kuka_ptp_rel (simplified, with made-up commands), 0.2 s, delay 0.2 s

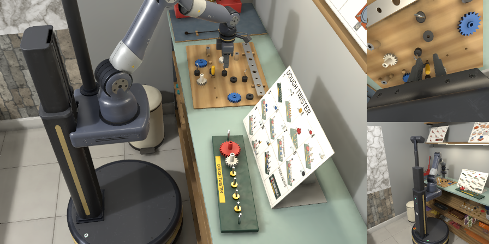R joints -24 44 75 0 60 32, 529 204 102, 0 -1 -100, -15 -99 1, 26. Torso joints 503. Base. Camera 192 -1176 1162, 7 70 -71, 99 -12 -2

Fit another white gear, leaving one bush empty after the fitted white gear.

PTP_REL {A1 -3.79, A2 4.38, A3 -7.29, A4 -0.09, A5 2.77, A6 3.20}
